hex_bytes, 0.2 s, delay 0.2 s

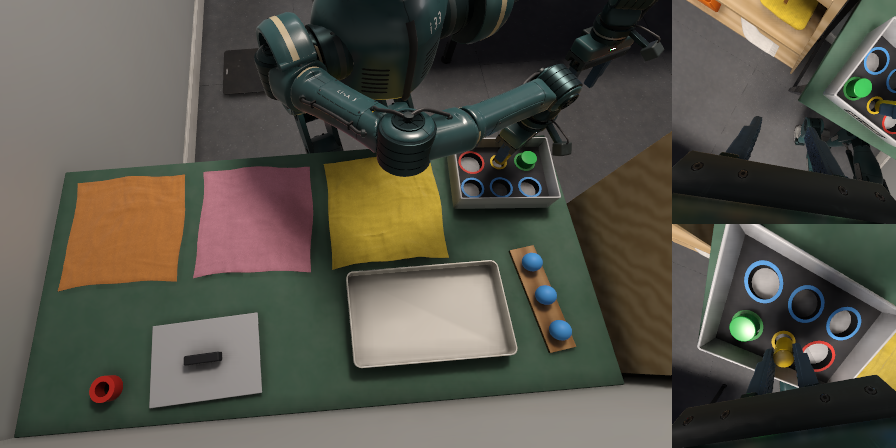R 375 731 439, 0 100 0, -77 0 -63, 25. L 531 673 573, 7 99 -16, -92 0 -38, 60. Base. Camera 798, -1 94 34, 100 1 0

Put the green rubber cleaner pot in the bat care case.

7FB800840800800800CD5800800800800800800744800800800
